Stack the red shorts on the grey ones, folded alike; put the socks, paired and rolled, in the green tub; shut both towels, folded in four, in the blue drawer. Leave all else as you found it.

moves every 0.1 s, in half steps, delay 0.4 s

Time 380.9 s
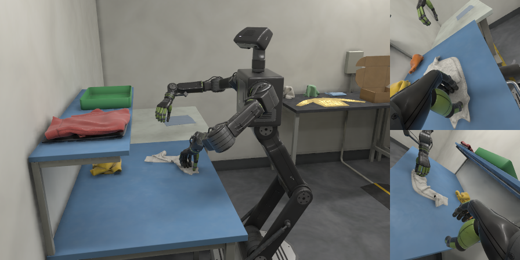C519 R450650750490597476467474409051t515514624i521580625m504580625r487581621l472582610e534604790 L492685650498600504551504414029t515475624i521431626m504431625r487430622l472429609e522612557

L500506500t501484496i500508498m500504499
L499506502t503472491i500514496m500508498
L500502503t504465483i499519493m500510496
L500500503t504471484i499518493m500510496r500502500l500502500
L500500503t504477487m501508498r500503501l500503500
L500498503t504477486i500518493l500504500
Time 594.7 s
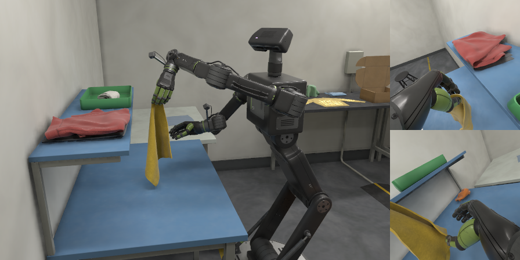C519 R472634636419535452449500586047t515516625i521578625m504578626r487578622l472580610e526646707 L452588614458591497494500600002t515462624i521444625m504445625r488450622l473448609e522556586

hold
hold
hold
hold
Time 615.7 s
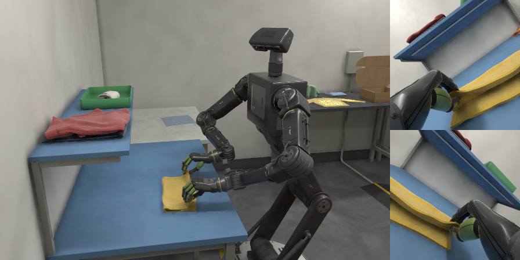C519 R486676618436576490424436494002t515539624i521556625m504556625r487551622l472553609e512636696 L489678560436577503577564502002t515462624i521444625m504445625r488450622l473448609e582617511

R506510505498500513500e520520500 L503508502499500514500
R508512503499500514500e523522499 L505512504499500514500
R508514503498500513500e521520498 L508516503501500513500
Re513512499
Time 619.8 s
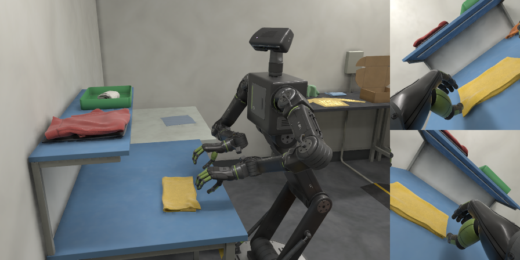C519 R502666620444582490418443493036t515521624i521572625m504573625r487573622l473575609e533652701 L506667561443582504582557502036t514479624i521427625m504427625r487427622l472425609e594606505

R491502509 L491498509 B532454476
B533452474
B532453475
B529458478
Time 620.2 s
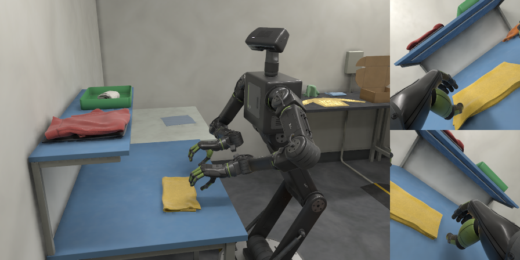C519 R495666630443582492418442496036t515521624i521572625m504573625r487573622l473575609e528652709 L497667571442581506582558499036t514479624i521427625m504427625r487427622l472425609e585607511

B524466482
B517477487
B508489493
hold
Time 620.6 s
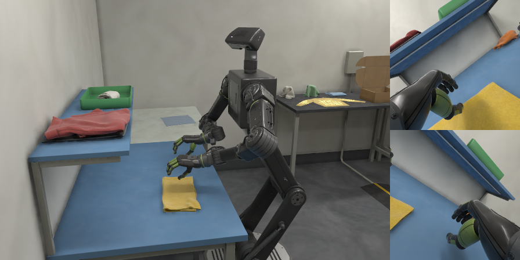C519 R475666656443582496418443503036t515521624i521572625m504573625r487573622l473575609e516652731 L472667597444582510582557493036t514479624i521427625m504427625r487427622l472425609e557606529

hold
hold
hold
R494500508500500500500
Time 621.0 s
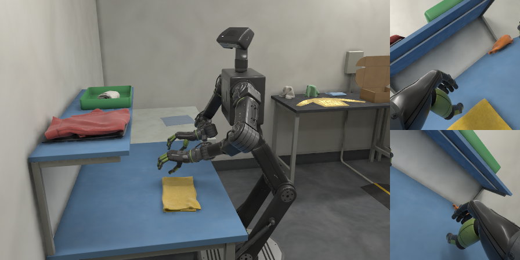C519 R467666667443582498418443505036t515521624i521572625m504573625r487573622l473575609e510652742 L463667608444582511581557490036t514479624i521427625m504427625r487427622l472425609e543606540

hold
hold
hold
hold
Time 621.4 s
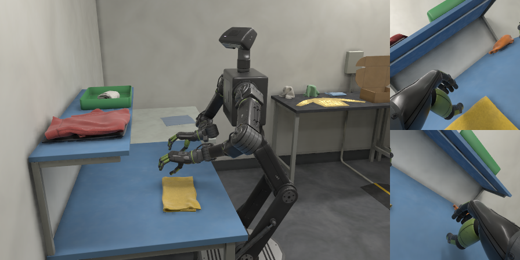C519 R469666665443582498418443505036t515521624i521572625m504573625r487573622l473575609e510652742 L464667607444582512581557490036t514479624i521427625m504427625r487427622l472425609e544606540

R484482533t500498500i500502500m500501500r500502500l500501500e513498534
R464468567502498501500t500497500i500503500m500503500r500503500l500503500e511484567
R456468582503498500500e499468580
R454470578503498500500t500496500i500503500m500504500r500503500l500504500e491458577
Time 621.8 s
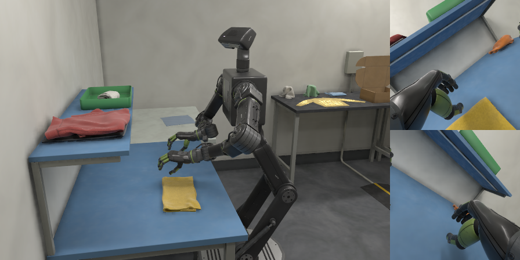C519 R468666666443582498418443505036t515521624i521572625m504573625r487573622l473575609e510652742 L464667607444582512581557490036t514479624i521427625m504427625r487427622l472425609e543606540

R453472572e491452575
R452474569502498501500t500496500i500503500m500503500r500504500l500503500
R451480568
R448484569502498501500t500497500i500503500m500503500r500503500l500503500
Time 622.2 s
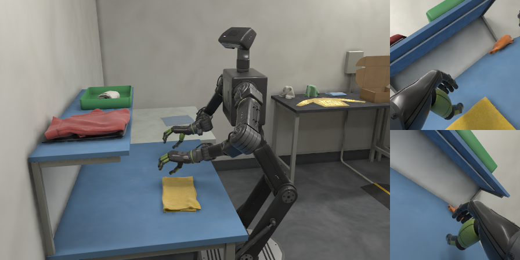C519 R460660679443582499418443503041t515519624i521575625m504575625r487576622l472578609e511648754 L464667607444582512581557490036t514479624i521427625m504427625r487427622l472425609e543606540

R446490567503498500500
R445492566i500502500r500502500l500502500e503448551
R443496565e504450545
R443498562t500498500i500502500m500501500l500501500
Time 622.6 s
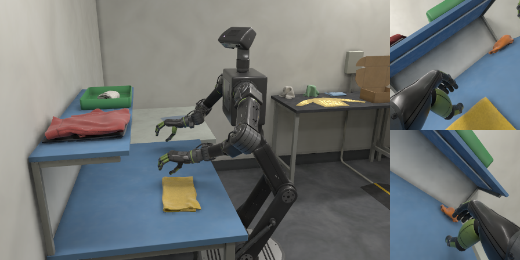C519 R449656694443582499418443501048t515515624i521578625m504579625r487580622l472581609e510638770 L464667607444582512581557490036t514479624i521427625m504427625r487427622l472425609e543606540

R440498560r500501500
R436500558i500502500m500502500r500501500l500501500
R433502555l500501500
R431504554t501499500i500501500r500501500l500501500
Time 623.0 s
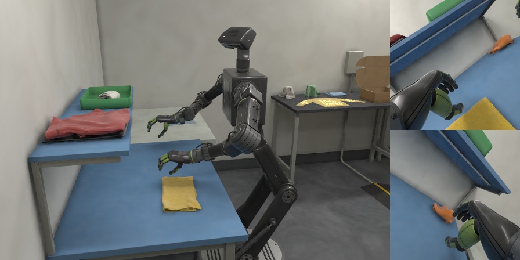C519 R438655707443582500418443500052t515513624i521580625m504581625r487581622l472583609e511627781 L464667607444582512581557490036t514479624i521427625m504427625r487427622l472425609e543606540

R429506555r500501500l500501500
R432508550e486486499
R459502530
hold
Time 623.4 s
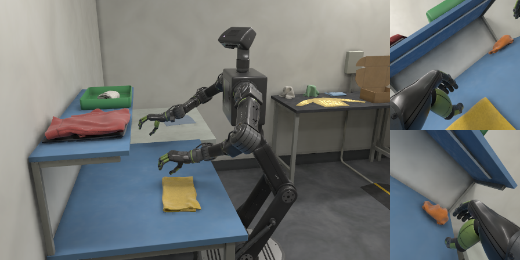C519 R421656721443582500418443500055t514512624i521582625m504582625r487582622l472585609e512620785 L464667607444582512581557490036t514479624i521427625m504427625r487427622l472425609e543606540

hold
hold
hold
hold
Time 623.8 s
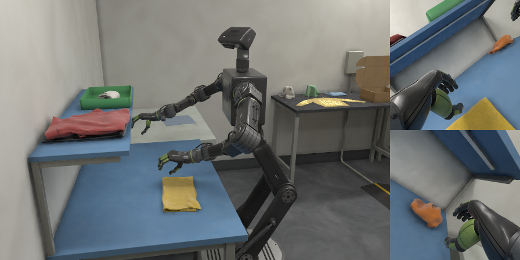C519 R410657729443582500418443500056t515511624i521582625m504583625r487583622l472585609e510617786 L464667607444582512581557490036t514479624i521427625m504427625r487427622l472425609e543606540

R501500498
R501502498
R503500500
hold
hold
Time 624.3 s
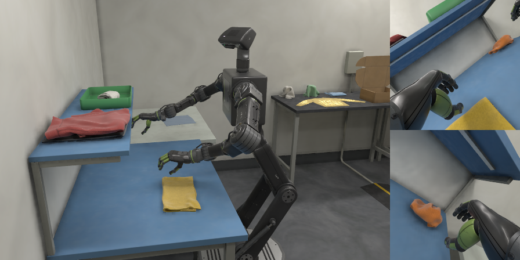C519 R410657729443582500418443500056t515511624i521582625m504583625r487583622l472585609e510618786 L464667607444582512581557490036t514479624i521427625m504427625r487427622l472425609e543606540

hold
R471500496500494500500t500499500i500501500m500501500r500501500l500501500
R440504494500490497500t500498500i500502500m500502500r500502500l500502500
R431508492500490497500
R439512493500490497500t500497500i500503500m500503500r500503500l501502500
